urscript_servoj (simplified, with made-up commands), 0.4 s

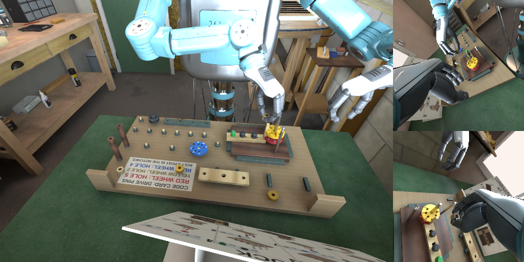R joints 72 4 -83 96 36 -71 53, 448 128 959, 5 3 -100, 77 63 6, 9, tips 17 38 122, 25 61 125, 7 61 124. L joints 39 48 -15 92 87 -95 -58, 459 322 981, 0 1 -100, -20 98 1, 28, tips 15 -25 125, 24 -68 126, 6 -68 125. Torso joints 343. Base. Camera 925 5 1306, -74 -12 -66, -14 99 -3
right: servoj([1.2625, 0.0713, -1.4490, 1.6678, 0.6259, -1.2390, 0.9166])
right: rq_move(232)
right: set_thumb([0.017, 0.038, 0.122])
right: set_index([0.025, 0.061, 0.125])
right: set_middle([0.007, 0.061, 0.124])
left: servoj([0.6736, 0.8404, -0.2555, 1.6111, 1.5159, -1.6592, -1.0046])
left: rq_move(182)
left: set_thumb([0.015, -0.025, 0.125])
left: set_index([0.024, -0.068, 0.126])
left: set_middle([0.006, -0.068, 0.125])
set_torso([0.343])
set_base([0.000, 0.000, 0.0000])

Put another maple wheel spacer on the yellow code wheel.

right: servoj([1.3172, -0.0813, -1.5089, 1.5751, 0.6333, -1.2518, 1.0087])
right: rq_move(255)
right: set_thumb([0.018, 0.059, 0.113])
right: set_index([0.022, 0.047, 0.119])
right: set_middle([0.006, 0.049, 0.118])
left: servoj([0.6747, 0.8410, -0.2547, 1.6121, 1.5168, -1.6598, -1.0037])
set_base([0.000, 0.000, 0.0001])
